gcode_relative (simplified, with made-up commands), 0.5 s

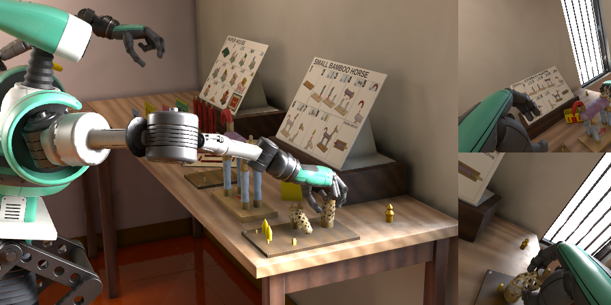R 689 -280 60, 35 3 -94, 91 -27 33, 29, tips 15 24 125, 24 66 126, 6 69 125, -10 40 66, -22 39 60. L 432 286 363, 30 -47 -83, -87 22 -44, 39, tips 15 -20 124, 24 -74 125, 6 -74 125, -10 -41 66, -21 -39 60. Base. Camera -84 -1596 635, 36 89 -28, 93 -38 -3

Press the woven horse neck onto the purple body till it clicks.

T1 G91 G1 X-0.4 Y0.5 Z18.2 A0.0 B0.0 C0.0 S11.5
T1 M100 (thumb) 0.8 2.7 -0.8
T1 M100 (index) -0.7 -3.4 -0.8
T1 M100 (middle) 0.0 -1.5 -0.4
T1 M100 (ring) 0.1 0.0 -4.1
T1 M100 (little) 0.2 0.0 -4.3
T2 G91 G1 X0.0 Y0.0 Z0.0 A0.0 B0.0 C0.0 S39.1
